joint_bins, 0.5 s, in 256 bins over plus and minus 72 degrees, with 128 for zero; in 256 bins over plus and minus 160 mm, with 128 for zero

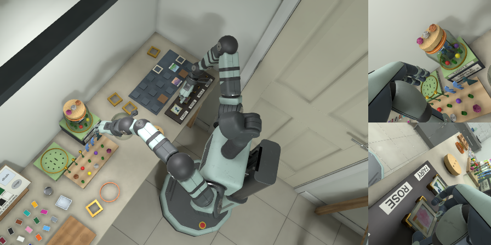R joints 152 45 -44 120 -25 -31 -120, 293 -368 26, 0 1 -100, 31 95 0, 35, tips 12 7 93, 13 71 94, 5 37 58, -8 35 51. L joints 152 -5 32 93 29 -23 7, 561 37 267, 0 0 -100, -100 0 0, 81, tips 13 10 103, 18 -89 104, 3 -89 105, -11 -90 102. Torso joints 702. Base. Camera 278 449 1526, -1 -41 -91, -95 -28 14

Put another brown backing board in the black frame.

131 125 128 129 128 126 131 115 128 128 129 128 128 128 128 128 130 128 127 130 128 128 128 128 128 128 128 255 128 128 128 128 128 128 128 128 128 128 128 128 128 128 128 128
